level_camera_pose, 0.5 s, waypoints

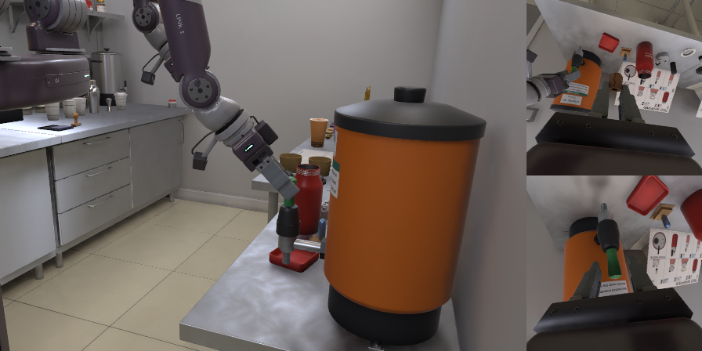R 49 220 726, 67 73 11, -12 -3 99, 50. L -102 102 938, 63 76 -17, 27 -1 96, 21. Base. Camera 430, 1 27 96, 100 -4 0
R512555431567573511488497599050 L474526485563576483527499596021 B500500500

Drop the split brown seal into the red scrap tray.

R491547429567573511487496599094 L474525485563576483527499596017
